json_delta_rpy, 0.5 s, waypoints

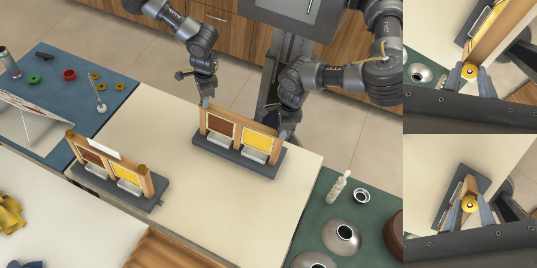R 418 -140 231, -1 0 -100, -70 -71 1, 28. L 401 159 231, 0 0 -100, -90 -44 0, 28. Base. Camera 1134 301 1210, -49 -31 -82, -52 85 -1

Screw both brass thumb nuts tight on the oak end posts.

{"right": {"position": {"x": -0.3, "y": 0.7, "z": -0.3}, "rotation": {"roll": 0.0, "pitch": -0.1, "yaw": -62.5}, "grip": 0.00}, "left": {"position": {"x": -0.8, "y": 1.1, "z": -0.2}, "rotation": {"roll": -0.1, "pitch": -0.2, "yaw": -62.7}, "grip": 0.00}}
